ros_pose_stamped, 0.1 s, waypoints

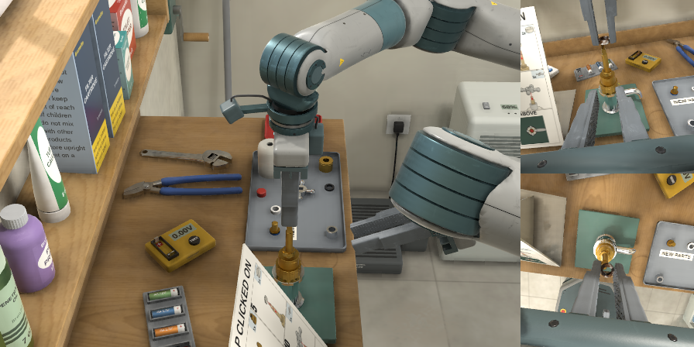R 676 57 1054, 0 0 -100, 15 -99 0, 19. L 565 45 1010, 90 14 -42, 16 -99 0, 26. Base. Camera 554 853 1775, 16 -76 -62, -98 -20 -1
right_pose: {position: {x: 0.6764, y: 0.0565, z: 1.0544}, orientation: {x: 0.997, y: 0.077, z: 0.001, w: 0.001}}
right_gripper: {position: 0.0192}
left_pose: {position: {x: 0.5653, y: 0.0448, z: 1.0105}, orientation: {x: -0.840, y: -0.067, z: -0.536, w: 0.041}}
left_gripper: {position: 0.0262}
base: {forward: 0.0000, left: 0.0000, turn_left: 0.000}

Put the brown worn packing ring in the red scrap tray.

right_pose: {position: {x: 0.6845, y: -0.0336, z: 1.0644}, orientation: {x: 0.997, y: 0.073, z: 0.001, w: 0.001}}
right_gripper: {position: 0.0002}
left_pose: {position: {x: 0.5658, y: 0.0441, z: 1.0102}, orientation: {x: -0.840, y: -0.067, z: -0.536, w: 0.041}}
base: {forward: -0.0001, left: 0.0008, turn_left: 0.000}
